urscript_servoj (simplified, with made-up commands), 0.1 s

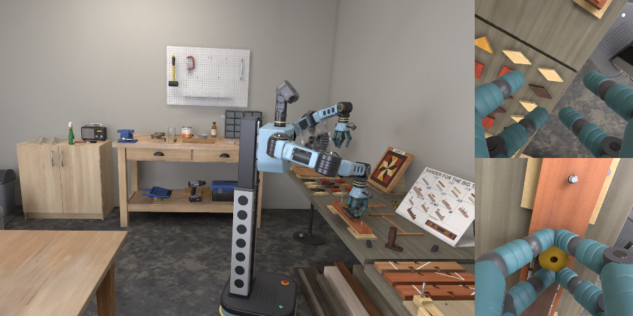R joints 83 38 -98 98 -97 79 29, 471 -137 77, 0 0 -100, -85 -53 0, 0, tips 19 -5 130, 19 6 130, -19 7 130, -19 -5 130. L joints 121 63 -92 113 114 -107 100, 393 251 347, 0 -1 -100, -69 -73 0, 48, tips 19 32 131, 19 -32 131, -19 -13 131, -19 12 131. Torso joints 682. Base. Camera 236 -1767 660, -22 95 -21, 97 23 4
right: servoj([1.4549, 0.6699, -1.7080, 1.7171, -1.6964, 1.3754, 0.5084])
right: rq_move(255)
right: set_thumb([0.019, -0.005, 0.130])
right: set_index([0.019, 0.006, 0.130])
right: set_middle([-0.019, 0.007, 0.130])
right: set_ring([-0.019, -0.005, 0.130])
left: servoj([2.1165, 1.0967, -1.6133, 1.9746, 1.9858, -1.8663, 1.7516])
left: rq_move(146)
left: set_thumb([0.019, 0.032, 0.131])
left: set_index([0.019, -0.032, 0.131])
left: set_middle([-0.019, -0.013, 0.131])
left: set_ring([-0.019, 0.012, 0.131])
set_torso([0.682])
set_base([0.000, 0.000, 0.0000])

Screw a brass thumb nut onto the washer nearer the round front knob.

right: servoj([1.4292, 0.6703, -1.6786, 1.7109, -1.7126, 1.3928, 1.1475])
right: set_thumb([0.019, 0.001, 0.127])
right: set_index([0.019, -0.004, 0.125])
right: set_middle([-0.019, -0.003, 0.126])
right: set_ring([-0.019, 0.005, 0.125])
left: servoj([2.1160, 1.0955, -1.6137, 1.9730, 1.9854, -1.8661, 1.7511])
left: rq_move(145)
left: set_ring([-0.019, 0.013, 0.130])
set_base([0.000, 0.000, -0.0004])
